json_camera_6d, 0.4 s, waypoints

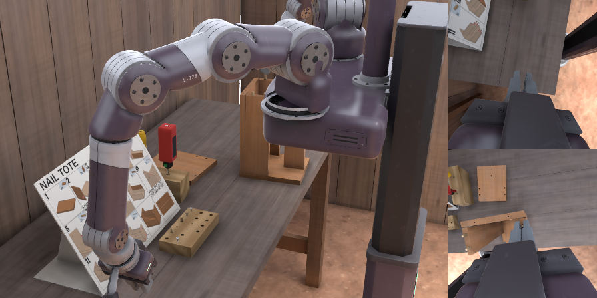R 134 -255 1953, -42 76 49, 30 -40 87, 6. L -166 273 1248, 17 57 80, 93 16 -32, 13. Base. Camera 1663, 0 -91 -42
{"right": {"position": [0.134, -0.255, 1.953], "rotation": [-0.860, -0.507, 0.061, 0.296, -0.398, 0.868], "gripper": 0.006}, "left": {"position": [-0.166, 0.273, 1.248], "rotation": [0.313, -0.806, 0.503, 0.933, 0.164, -0.319], "gripper": 0.013}, "base": [0.000, 0.000, 0.000]}

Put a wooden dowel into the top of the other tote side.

{"right": {"position": [0.133, -0.252, 1.954], "rotation": [-0.859, -0.508, 0.061, 0.297, -0.398, 0.868], "gripper": 0.000}, "left": {"position": [-0.166, 0.273, 1.248], "rotation": [0.313, -0.806, 0.502, 0.933, 0.164, -0.319], "gripper": 0.013}, "base": [0.000, 0.000, 0.000]}
